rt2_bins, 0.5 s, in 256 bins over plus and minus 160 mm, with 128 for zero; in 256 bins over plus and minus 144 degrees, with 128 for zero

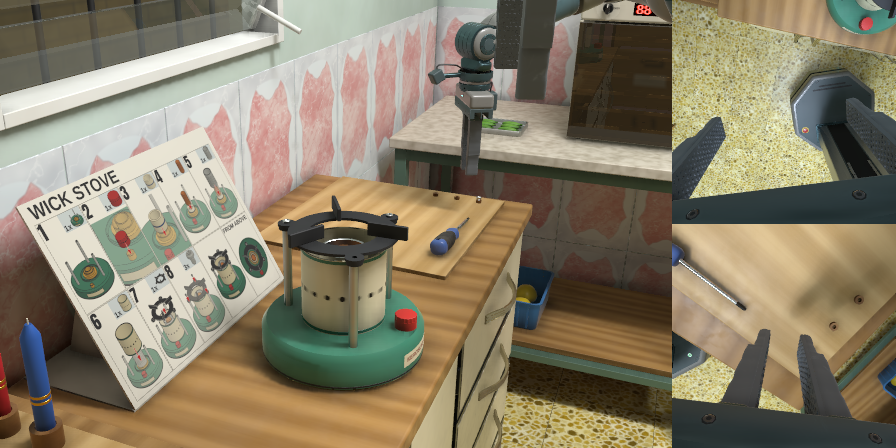R 374 -546 959, 0 1 -100, 15 -99 -1, 30. L 435 272 1319, 0 0 -100, 0 -100 0, 128. Base. Camera 563 993 1455, 6 -92 -38, -100 -6 0

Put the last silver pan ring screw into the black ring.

0 115 107 86 128 128 133 196 128 128 128 128 128 128 0 128 128 128
